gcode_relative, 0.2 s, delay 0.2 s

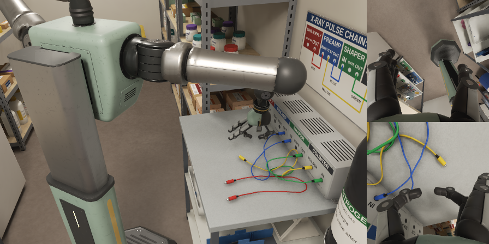R 414 -450 91, 7 8 -99, -35 93 6, 23, tips 0 -21 129, 23 101 131, 0 19 131, -23 102 129. L 372 357 327, 0 0 -100, 0 -100 0, 126, tips 0 76 145, 23 -74 147, 0 -74 147, -23 -74 147. Camera -593 -688 819, 73 42 -54, 47 -88 -4

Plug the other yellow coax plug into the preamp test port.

T1 G91 G1 X-21.2 Y5.5 Z-12.8 A-0.3 B0.5 C14.6 S22.8
